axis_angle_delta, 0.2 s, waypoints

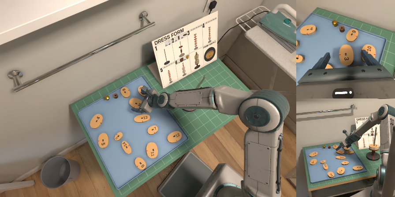R 687 -74 69, 64 20 -74, 29 -96 0, 100. Camera 432 135 893, 26 -29 -92, -74 -68 1

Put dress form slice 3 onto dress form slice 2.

position: 0.6 0.2 -0.9; rotation: -0.27 0.05 0.96 0.1; gripper: 7.2
